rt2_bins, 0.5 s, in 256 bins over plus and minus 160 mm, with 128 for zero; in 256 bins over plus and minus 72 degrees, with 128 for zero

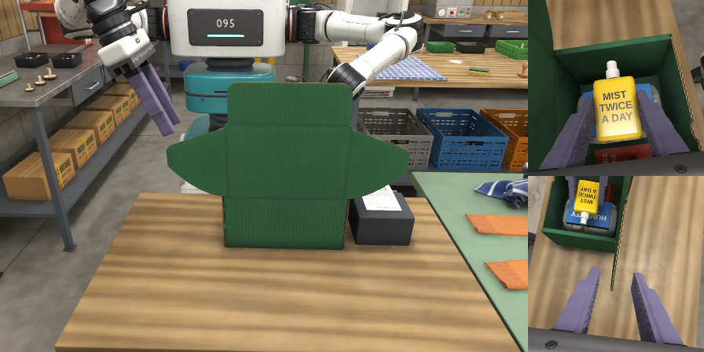R 605 -67 1106, 0 41 -91, 100 -1 0, 40. L 527 118 954, -1 -57 -82, -100 1 0, 51. Base. Camera 1340 112 1387, -88 0 -47, -1 100 1

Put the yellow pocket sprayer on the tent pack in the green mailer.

0 128 128 128 128 128 128 175 128 128 98 128 127 128 123 128 128 128
